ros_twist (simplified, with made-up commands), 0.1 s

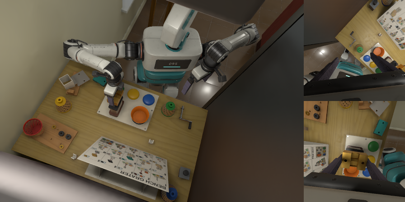R 312 -331 197, 0 0 -100, -91 41 0, 88. L 341 60 359, 0 0 -100, 50 -87 0, 128. Base. Camera 769 -301 1171, -39 16 -91, 9 99 13

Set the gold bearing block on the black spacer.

right_twist: {linear: {x: 0.000, y: -0.001, z: -0.046}, angular: {x: 0.00, y: 0.00, z: 0.00}}
right_gripper: {position: 0.076}
left_twist: {linear: {x: 0.000, y: 0.000, z: 0.000}, angular: {x: 0.00, y: 0.00, z: 0.00}}
left_gripper: {position: 0.128}
cmd_vel: {linear: {x: 0.000, y: 0.000}, angular: {z: 0.00}}
